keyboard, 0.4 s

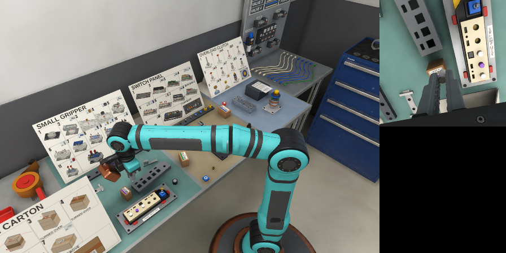R -234 828 618, -1 100 0, 64 0 -77, 10. Base. Camera 975, 0 67 74, 100 0 0

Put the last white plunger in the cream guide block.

> d51 f45 s39 q1 x10
